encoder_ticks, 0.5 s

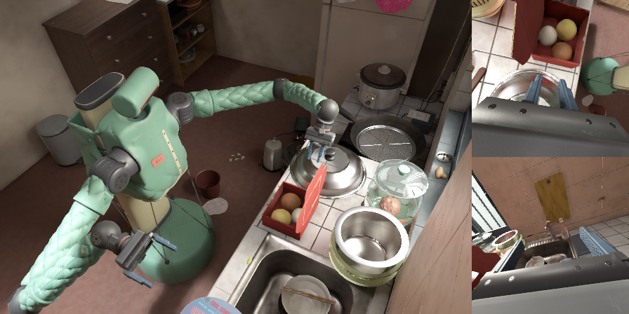R joints -2 71 39 138 51 -59 -135, 600 -503 579, 100 3 -7, 3 -100 -8, 110. L joints 80 52 -58 101 -73 92 -38, 775 245 408, 1 -49 -87, -100 -2 0, 32. Torso joints 461. Base. Camera 1101 -788 1537, -40 57 -72, 86 51 -7
2026,2859,2494,3617,2625,1379,508,110,2957,2642,1387,3192,1222,3090,1610,32,461,0,0,2048

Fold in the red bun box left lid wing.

2026,2858,2495,3617,2625,1378,508,110,2971,2593,1383,3075,1206,3114,1543,32,461,0,0,2049
